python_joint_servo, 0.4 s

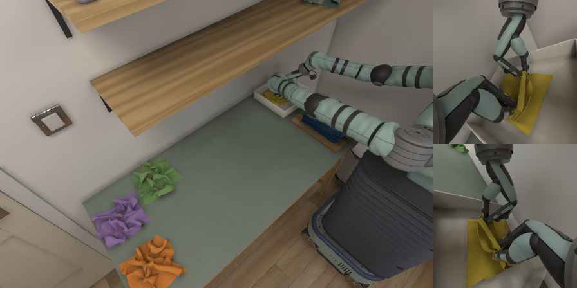R joints 69 14 -23 42 70 -65 2, 694 -52 831, -2 15 -99, 82 57 7, 0, tips 12 29 105, 20 39 105, 4 41 106. L joints 91 17 -105 26 -44 40 137, 699 24 830, -4 -15 -99, -77 63 -6, 0, tips 11 -30 103, 21 -37 104, 4 -45 103. Torso joints 216. Base. Camera 71 873 1720, 52 -35 -78, -63 -78 -7
right.servo_j([1.204, 0.251, -0.399, 0.728, 1.225, -1.133, 0.034])
right.gripper.move(0.000)
right.move_thumb(0.012, 0.029, 0.105)
right.move_index(0.020, 0.039, 0.105)
right.move_middle(0.004, 0.041, 0.106)
left.servo_j([1.596, 0.301, -1.831, 0.459, -0.773, 0.693, 2.399])
left.gripper.move(0.000)
left.move_thumb(0.011, -0.030, 0.103)
left.move_index(0.021, -0.037, 0.104)
left.move_middle(0.004, -0.045, 0.103)
torso.move(0.216)
base.move(0.000, 0.000, 0.000)

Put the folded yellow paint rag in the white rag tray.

right.servo_j([1.223, 0.229, -0.405, 0.655, 1.219, -1.120, 0.017])
right.move_thumb(0.014, 0.043, 0.101)
right.move_index(0.017, 0.031, 0.102)
right.move_middle(0.003, 0.037, 0.104)
left.servo_j([1.547, 0.198, -1.738, 0.256, -0.882, 0.811, 2.317])
left.move_thumb(0.014, -0.041, 0.100)
left.move_index(0.016, -0.030, 0.101)
left.move_middle(0.004, -0.044, 0.103)
